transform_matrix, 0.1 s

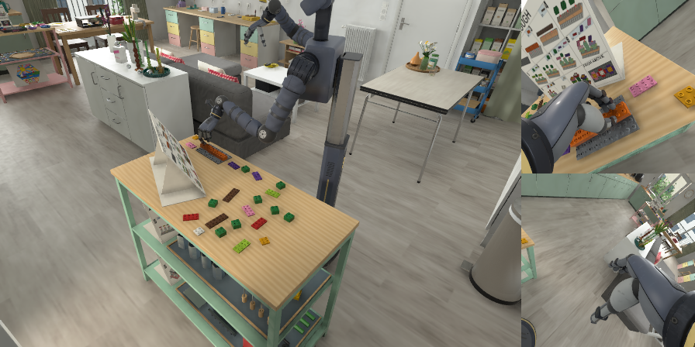R 461 -167 464, 0 0 -100, 100 0 0, 96, tips 15 -12 123, 21 106 124, 4 106 125, -13 107 122, -28 104 102. L 531 317 54, 2 2 -100, -38 -93 -2, 13, tips 15 -33 125, 24 -59 126, 6 -61 125, -10 -40 66, -21 -39 60. Base. Camera -295 1599 893, 30 -76 -57, -92 -38 3
right matrix: 0.001 1.000 -0.001 0.461 1.000 -0.001 0.000 -0.167 0.000 -0.001 -1.000 0.464; gripper: 0.096; thumb: 0.015 -0.012 0.123; index: 0.021 0.106 0.124; middle: 0.004 0.106 0.125; ring: -0.013 0.107 0.122; little: -0.028 0.104 0.102
left matrix: 0.925 -0.379 0.016 0.531 -0.379 -0.925 0.016 0.317 0.009 -0.021 -1.000 0.054; gripper: 0.013; thumb: 0.015 -0.033 0.125; index: 0.024 -0.059 0.126; middle: 0.006 -0.061 0.125; ring: -0.010 -0.040 0.066; little: -0.021 -0.039 0.060
base: 0.000 0.000 0.000

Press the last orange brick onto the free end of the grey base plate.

right matrix: 0.001 1.000 0.000 0.460 1.000 -0.001 0.000 -0.167 0.000 0.000 -1.000 0.464
left matrix: 0.925 -0.379 0.016 0.530 -0.379 -0.925 0.017 0.315 0.008 -0.021 -1.000 0.051; gripper: 0.008; thumb: 0.015 -0.035 0.124; index: 0.023 -0.056 0.125; middle: 0.007 -0.059 0.124
